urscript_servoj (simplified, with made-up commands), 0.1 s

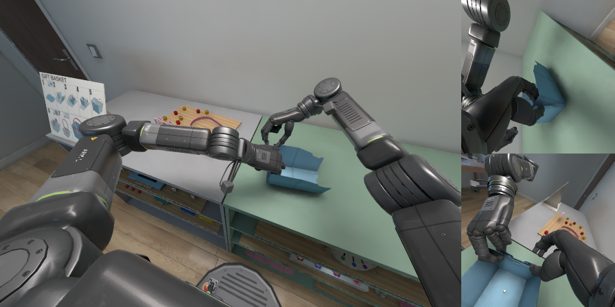R joints 84 1 -62 36 111 -92 -57, 530 49 129, -33 12 -94, -12 98 16, 24, tips 15 27 124, 24 66 125, 6 66 125, -10 41 64, -22 40 58. L joints 82 46 -87 125 53 -44 -2, 441 37 90, 51 -6 -86, -9 99 -13, 6, tips 16 -39 122, 23 -60 123, 6 -60 123, -10 -43 56, -22 -42 51. Torso joints 280. Base. Head 22 44. Camera 95 33 510, 63 27 -73, 37 -93 -2
right: servoj([1.4660, 0.0225, -1.0835, 0.6298, 1.9452, -1.6027, -0.9928])
right: rq_move(192)
right: set_thumb([0.015, 0.027, 0.124])
right: set_index([0.024, 0.066, 0.125])
right: set_middle([0.006, 0.066, 0.125])
right: set_ring([-0.010, 0.041, 0.064])
right: set_little([-0.022, 0.040, 0.058])
left: servoj([1.4330, 0.8038, -1.5212, 2.1775, 0.9190, -0.7644, -0.0416])
left: rq_move(238)
left: set_thumb([0.016, -0.039, 0.122])
left: set_index([0.023, -0.060, 0.123])
left: set_middle([0.006, -0.060, 0.123])
left: set_ring([-0.010, -0.043, 0.056])
left: set_little([-0.022, -0.042, 0.051])
set_torso([0.280])
set_base([0.000, 0.000, 0.0000])
set_head([0.3785, 0.7644])

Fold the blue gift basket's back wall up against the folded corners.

right: servoj([1.4664, 0.0236, -1.0839, 0.6303, 1.9444, -1.6017, -0.9916])
right: rq_move(193)
right: set_thumb([0.015, 0.028, 0.124])
right: set_index([0.024, 0.065, 0.125])
right: set_middle([0.006, 0.065, 0.125])
right: set_little([-0.022, 0.040, 0.059])
left: servoj([1.4287, 0.7951, -1.5170, 2.1837, 0.8879, -0.7807, -0.0219])
left: rq_move(251)
left: set_thumb([0.015, -0.041, 0.122])
left: set_index([0.023, -0.057, 0.123])
left: set_middle([0.006, -0.058, 0.123])
left: set_ring([-0.010, -0.043, 0.057])
